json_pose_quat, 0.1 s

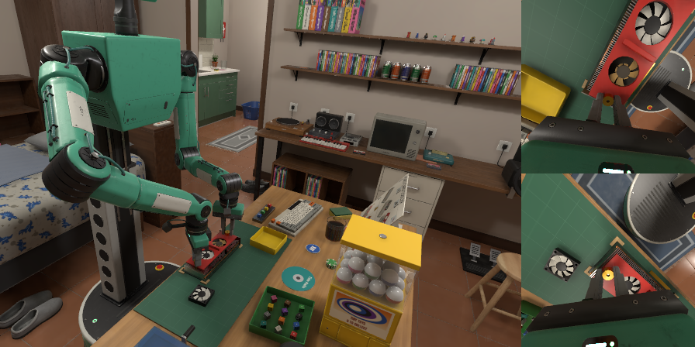R 457 -152 66, -1 0 -100, -80 60 0, 20. L 458 39 68, 1 0 -100, -95 -32 -1, 20. Camera 963 -807 773, -38 83 -41, 89 45 8
{"right": {"position": [0.457, -0.152, 0.066], "rotation": [0.003, 0.447, -0.895, -0.001], "gripper": 0.020}, "left": {"position": [0.458, 0.039, 0.068], "rotation": [0.003, -0.813, 0.582, -0.001], "gripper": 0.020}}

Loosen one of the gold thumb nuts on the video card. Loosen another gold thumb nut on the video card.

{"right": {"position": [0.457, -0.153, 0.066], "rotation": [0.005, 0.571, -0.821, 0.002], "gripper": 0.000}, "left": {"position": [0.457, 0.039, 0.067], "rotation": [0.006, -0.888, 0.460, -0.004], "gripper": 0.000}}
